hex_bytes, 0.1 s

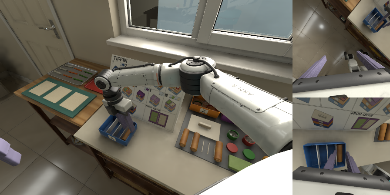R -83 525 343, 24 96 -13, 80 -27 -54, 37. L -348 289 83, 0 100 0, 91 0 41, 128. Base. Head -24 44. Camera 584, 0 70 72, 100 0 0

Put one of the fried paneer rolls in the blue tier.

80180D7DB8407FF7E4FFF800800800800800800000800800800800800
